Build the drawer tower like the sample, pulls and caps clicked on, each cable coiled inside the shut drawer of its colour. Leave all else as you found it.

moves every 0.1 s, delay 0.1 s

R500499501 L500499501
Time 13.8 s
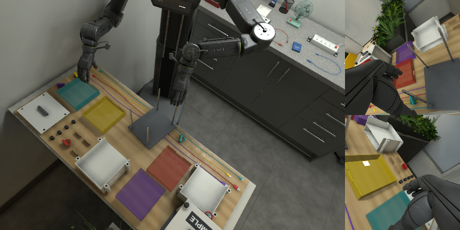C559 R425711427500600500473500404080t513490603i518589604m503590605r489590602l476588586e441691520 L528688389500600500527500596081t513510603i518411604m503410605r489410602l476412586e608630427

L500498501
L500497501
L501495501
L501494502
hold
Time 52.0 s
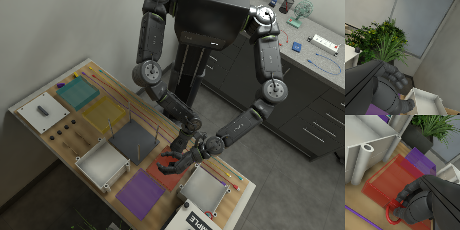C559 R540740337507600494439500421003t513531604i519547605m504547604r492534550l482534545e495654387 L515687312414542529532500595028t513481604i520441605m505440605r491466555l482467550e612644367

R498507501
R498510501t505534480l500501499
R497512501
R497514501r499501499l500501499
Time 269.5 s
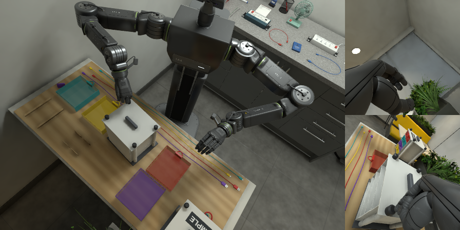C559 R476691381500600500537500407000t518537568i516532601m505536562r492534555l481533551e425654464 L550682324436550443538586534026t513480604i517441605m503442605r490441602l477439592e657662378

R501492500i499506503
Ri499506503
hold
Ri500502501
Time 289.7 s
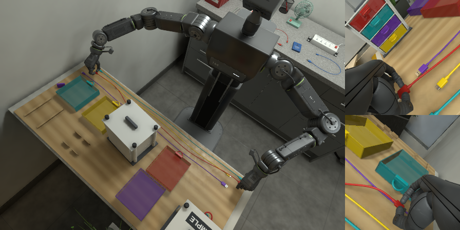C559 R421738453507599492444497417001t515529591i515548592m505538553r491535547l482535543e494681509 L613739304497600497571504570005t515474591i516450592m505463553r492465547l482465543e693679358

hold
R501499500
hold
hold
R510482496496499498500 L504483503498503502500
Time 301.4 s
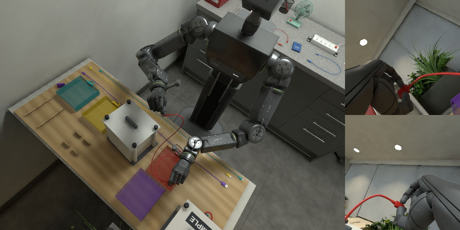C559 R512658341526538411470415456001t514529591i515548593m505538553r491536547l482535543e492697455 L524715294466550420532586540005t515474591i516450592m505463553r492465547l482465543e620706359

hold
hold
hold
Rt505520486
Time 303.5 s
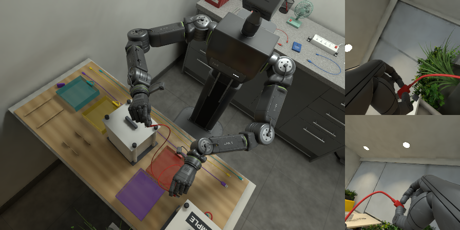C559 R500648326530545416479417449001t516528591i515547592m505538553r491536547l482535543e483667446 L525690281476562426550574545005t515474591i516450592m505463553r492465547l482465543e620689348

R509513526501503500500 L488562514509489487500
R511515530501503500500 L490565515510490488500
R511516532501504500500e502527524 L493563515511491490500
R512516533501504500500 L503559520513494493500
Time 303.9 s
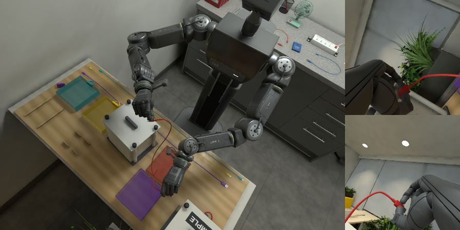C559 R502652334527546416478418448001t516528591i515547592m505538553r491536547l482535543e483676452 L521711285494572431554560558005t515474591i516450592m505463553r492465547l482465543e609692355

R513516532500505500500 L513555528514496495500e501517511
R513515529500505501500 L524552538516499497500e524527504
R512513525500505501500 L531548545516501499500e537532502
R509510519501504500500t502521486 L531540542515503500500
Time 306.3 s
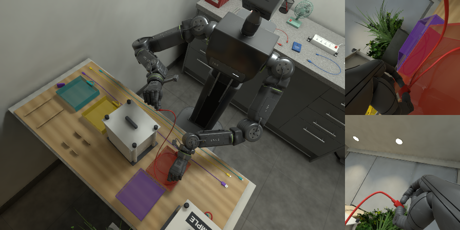C559 R507659347513545412473416453001t515529591i515547592m505538553r491536547l482535543e488693461 L533744308502590457557535575006t516475591i516450593m505463553r492465547l482465543e621707360

R509474459490509510500 L503494499t500503500i500497500
R511474458490509510500 L506484497t499507501i499493499m500501503r500501503l500500501
R512476459489509510500 L509473495t499504500m500500505l500502505
R515481464490509509500 L513461492t499502499i499496499m500500505r500501506l500501503
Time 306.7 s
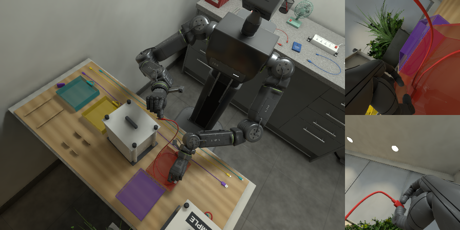C559 R509651333500536407478409465001t515529591i515547592m505538553r491536547l482535543e495696443 L534742308502590457557535575012t516479591i515445592m505463554r492465548l482465543e621707360

R517487471490509508500 L516454489t499499499m500500505
R522494481491509507500e538517470 L519450487m500500504l501501502e514482481
R527501490491509506500t501521485 L522449486500501500500m500500503r500500502l501501503
R534508500491509505500e546529486 L530449485499505501500m500500502r500500502
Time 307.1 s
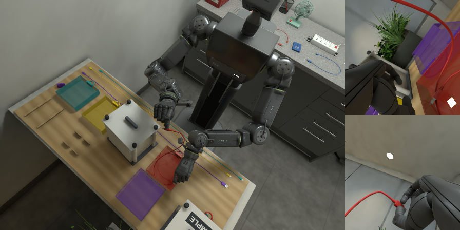C559 R514645321487524404484404478001t515529591i515547592m505538553r491536547l482535543e508700428 L539728304502590457557535575016t514480590i514441591m505463560r492466553l482467547e626703355

R539513507492510504500e544530493 L540449484499510504500
R542517512492510504500e538527500 L554450484498517506500l500500501
R542519515492511504500e530522504 L563450485498521509500
R538521515493511505500e519516507 L566454487498521509500
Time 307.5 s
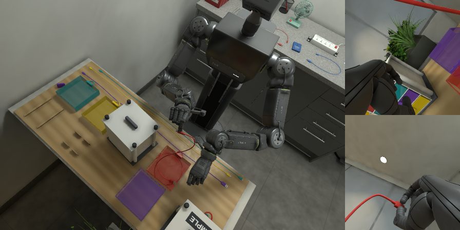C559 R526649322475514404487401489001t514529591i515548593m505538553r491536547l482535543e522710425 L551710298494590456563538568015t514480590i514441591m505463562r492466555l482467549e642697348

R532523514495511505500e510510507 L563460488499518508500
R519526510498510504500e506508507 L554469489499511507500
R506530506502511504500e506508507 L546476490500505505500
R492537502507512503500 L540482490500502504500
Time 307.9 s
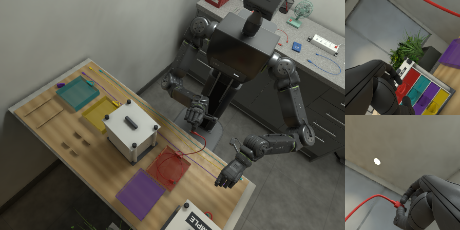C559 R538658327460506409493400496001t514529591i515548593m505538553r491536547l482535543e528716429 L575695293474587457572547552015t514480590i514441591m505463562r492466555l482467550e674686348

R482544499513513503500 L537485490
R472550497518514502500 L535488491501500502500
R465553495522515501500 L532489492501500502500
R460553493525516500500e498501502 L528491493
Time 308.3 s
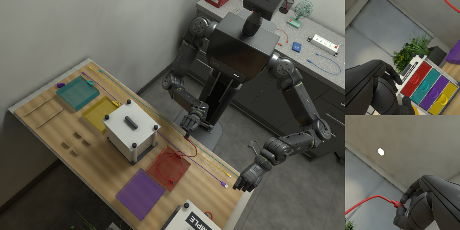C559 R533672327447516416495401485001t514529591i515548593m505538553r491536547l482535543e529719432 L587690290471586458571549551015t514480590i514441591m505463562r492466555l482467550e682680351

R459549491526516499500e497497496 L524494493500500501500
R461539490526514499500 L516497496
R465527488524511500500
R469515485522508502500 L502499501
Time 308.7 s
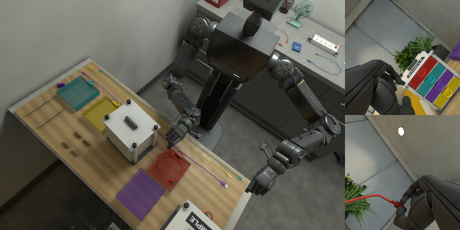C559 R516692323432541439489412454001t514529591i515548593m505538553r491536547l482535543e528717430 L596688287470586458570549551015t514480590i514441591m505463562r492466555l482467550e690676354

R472506483520506503500
R473501480520505505500
R473499479519504506500
R474499478519504507500
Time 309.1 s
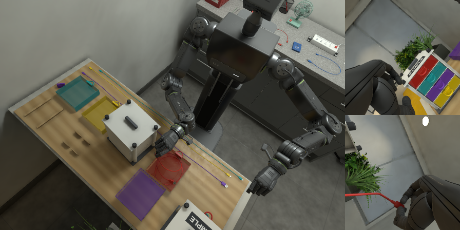C559 R507695318426550454488424436001t514529591i515548593m505538553r491536547l482535543e527712425 L596688287470586458570549551015t514480590i514441591m505463562r492466555l482467550e690675354

R475498478518504507500
R479498481516505507500
R484499485514504507500
R490501491511503505500
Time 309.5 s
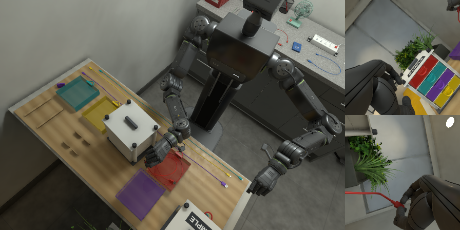C559 R498696310420551470491439421001t514529591i515548593m505538553r491536547l482535543e526703416 L596688287470586458570549551015t514480590i514441591m505463562r492466555l482467550e690675354

R497506496509502504500
R504519501507500503500
R511533505505498502500
R518547507504496502500e506515509
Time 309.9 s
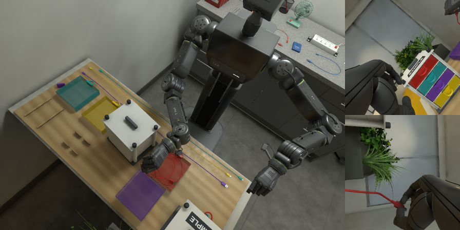C559 R496699307416550478492449415001t514529591i515548593m505538553r491536547l482535543e527699412 L596688287470586458570549551015t514480590i514441591m505463562r492466555l482467550e690675354

R521554509504495501500
R522554511504495501500
R521548512503495501500
R518533513
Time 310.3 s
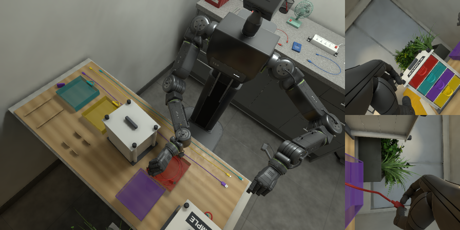C559 R503716310416549477497453412001t514529591i515548593m505538553r491536547l482535543e530705416 L596688287470586458570549551015t514480590i514441591m505463562r492466555l482467550e690675354

R514518514500498499500
R509507516499501497500
R506502518497503496500
R504499519495504494500
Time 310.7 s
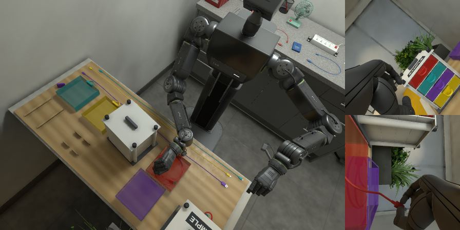C559 R509725315417550475499453411001t514529591i515548593m505538553r491536547l482535543e531712422 L596688287470586458570549551015t514480590i514441591m505463562r492466555l482467550e690675354

R502499519494505492500
R502499517493506491500
R502499515493507491500
R504504512493508489500
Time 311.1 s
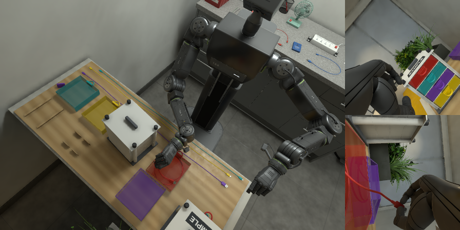C559 R510726321421556476488448415001t514529591i515548593m505538553r491536547l482535543e532716426 L596688287470586458570549551015t514480590i514441591m505463562r492466555l482467550e690675354

R505510510493509487500
R505521508494511482500e512502496
R505530506495513479500e508497492
R505538504496514475500e504493488
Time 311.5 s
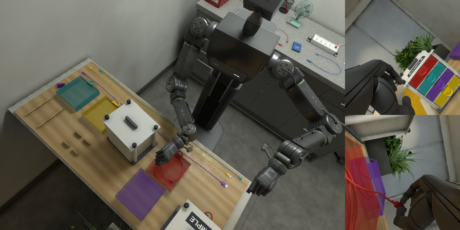C559 R512730324428566479473445421001t514529591i515548593m505538553r491536547l482535543e535717426 L596688287470586458570549551015t514480590i514441591m505463562r492466555l482467550e690675354

R505541503496513474500e502491488
R504529502497509481500e501493491
R502514502499505490500
hold
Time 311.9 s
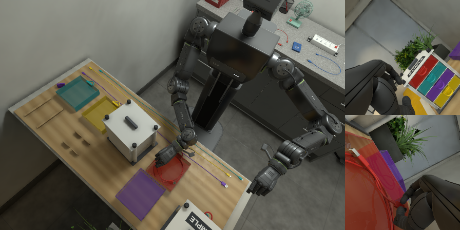C559 R514743325446583486446453430001t514529591i515548593m505538553r491536547l482535543e536715423 L596688287470586458570549551015t514480590i514441591m505463562r492466555l482467550e690675354

hold
hold
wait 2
R498499502 L499499502
R497499502 L498499503
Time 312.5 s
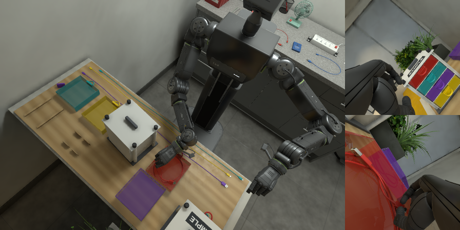C559 R514744325449585487444455430001t514529591i515548593m505538553r491536547l482535543e536715423 L596688287470586458570549551015t514480590i514441591m505463562r492466555l482467550e690675354

hold
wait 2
Rt503519487i504482486
Rt501509495i502491495
Rt500499500i499500500
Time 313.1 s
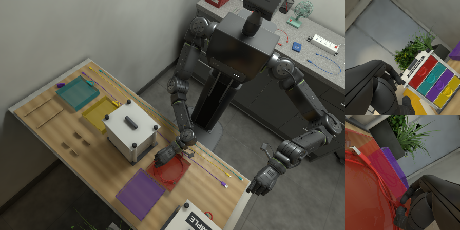C559 R514744325449585487444455430001t514529591i515548593m505538553r491536547l482535543e536715423 L596688287470586458570549551015t514480590i514441591m505463562r492466555l482467550e690676354

Ri499501500
Rt500498500i499502500
Rt500497500i500503500
Rt500496500i500504500
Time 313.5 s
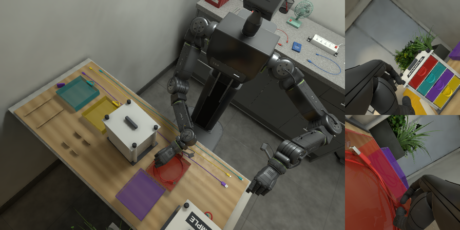C559 R514744325449585487444455430003t514527591i515549593m505538553r491536547l482535543e536715423 L596688287470586458570549551015t514480590i514441591m505463562r492466555l482467550e690676354

Rt500494499i499508499m500499504r500498502l500500502
Rt500496500m500498506r500497503l500499503
Rt500498500m500499507r500499505l501498505
Ri500501500m500500505r500500503l500499503
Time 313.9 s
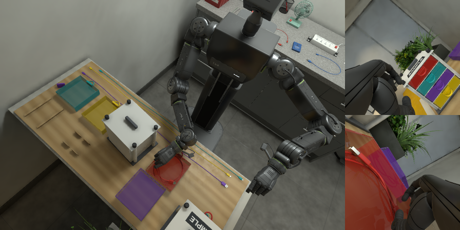C559 R514744325449585487444455430011t514522590i514556592m505536556r492534549l482535544e536715423 L596688287470586458570549551015t514480590i514441591m505463562r492466555l482467550e690676354

R499497501m500501504r500500502l500500503
R499494501r500500502l500500501e495497498
R499487502l500500501e493496498
R500481502r500500502l500500501
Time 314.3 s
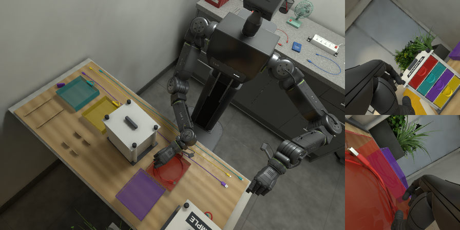C559 R513744325449585487444455430012t514522591i514557592m505537562r492534552l482533548e535714423 L596688287470586458570549551015t514480590i514441591m505463562r492466555l482467550e690676354

R500475502r500500502
R500474502l501500501
R500477501
R500483501
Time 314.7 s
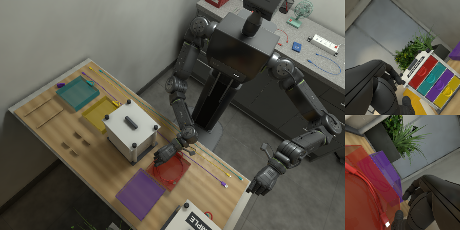C559 R514736325449585487444455430012t514522591i514557592m505537562r492534555l482533549e533713422 L596688287470586458570549551015t514480590i514441591m505463562r492466555l482467550e690676354

R499490501
R499495502
hold
hold
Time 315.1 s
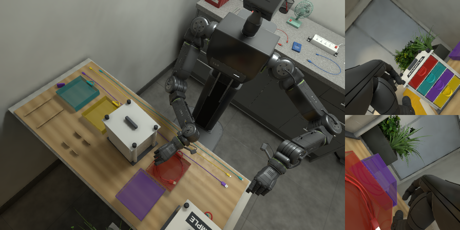C559 R513732325449585487444455430012t514522591i514557592m505537562r492534555l482533550e533713422 L596688287470586458570549551015t514480590i514441591m505463562r492466555l482467550e690676354

hold
R500496501t500501500i500499500
R500492501t501504499i501496499m500500499
R500489501t501502500i500499500m500500501
R500488502t500503499i500497499m500500499
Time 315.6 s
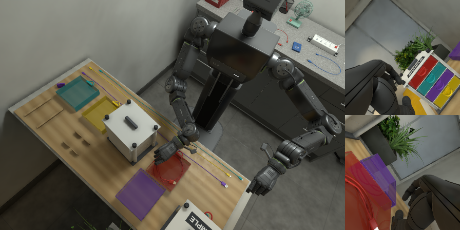C559 R513731325449585487444455430010t514523591i515556592m505537562r492534555l482533550e533713422 L596688287470586458570549551015t514480590i514441591m505463562r492466555l482467550e690676354

R500491502t500499500i500501500m500500501
R499494502
hold
hold
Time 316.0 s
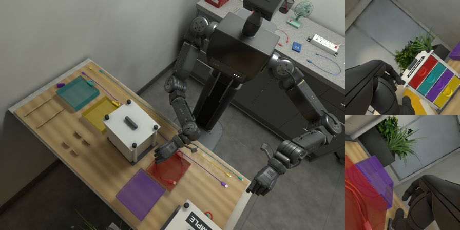C559 R513728325449585487444455430009t514524590i515555591m505537562r492534555l482533550e532712421 L596688287470586458570549551015t514480590i514441591m505463562r492466555l482467550e690676354

R500499501
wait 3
B499500500
B493504497
B480511491
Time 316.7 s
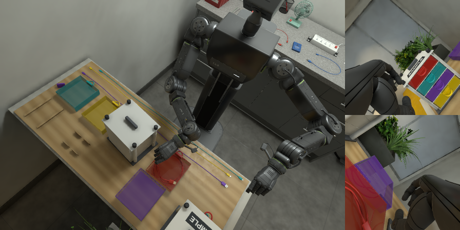C559 R513728325449585487444455430010t514523590i515556591m505537563r492534555l482533550e532712421 L596688287470586458570549551015t514480590i514441591m505463562r492466555l482467550e690676354

R502498503499500500500 B467519485
B457524482
R505496504 B452527480
B452527479
